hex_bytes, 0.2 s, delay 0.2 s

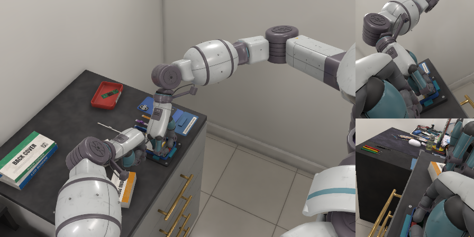R -30 996 779, 21 97 -15, -52 -2 -85, 0, tips 24 43 133, 27 72 136, 9 56 79. L -112 935 701, 21 96 20, -43 28 -86, 0, tips 30 -55 100, 26 -60 154, 8 -54 93. Base. Camera 1911, 0 73 68, 100 0 0

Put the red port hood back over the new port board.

800800800800800800FFF7FB7E880D7F6815802800800800800800800800800800FFF800800800800800800800800800800800800
